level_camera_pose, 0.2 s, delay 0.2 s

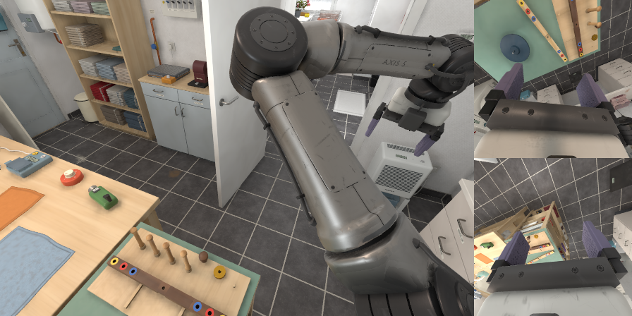R 362 293 418, -2 99 14, 80 10 -59, 94. L -334 288 71, 3 98 19, 82 -13 55, 94. Base. Head -66 40. Camera 771, 0 65 76, 100 0 0
R590573355498599514580510441094 L417572268503598519582487555094 B500500500 E500500

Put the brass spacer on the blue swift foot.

B501405499
